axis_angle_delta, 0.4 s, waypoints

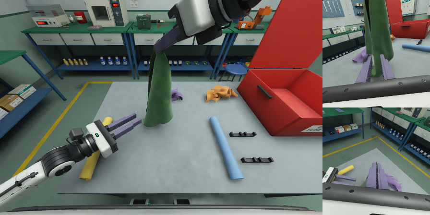R 484 3 1187, 58 58 -57, 70 -71 1, 2. L 419 107 927, 69 -70 -17, -71 -70 1, 26. Base. Head 0 48. Camera 149 0 1300, 67 0 -74, 0 -100 0

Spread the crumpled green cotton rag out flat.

right position: 0.1 -0.1 0.1; rotation: 0.07 -0.34 -0.94 0.1; gripper: 0.0
left position: 1.0 -0.4 0.0
base: 0.0 0.0 0.0
